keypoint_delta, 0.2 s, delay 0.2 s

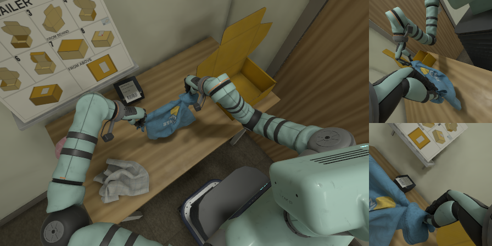R 37 631 431, -10 98 14, -59 -17 79, 0, tips 11 31 105, 18 40 105, 4 42 105. L -140 630 287, 0 100 0, -89 0 -45, 0, tips 12 -32 105, 18 -42 106, 3 -39 105. Base. Camera 897, 3 91 42, 100 -3 0

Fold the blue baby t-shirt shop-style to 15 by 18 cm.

R501453498500501502500500502t508541474i496475483m500487492 L501454498499500502499500502t507458474i496529482m502514491
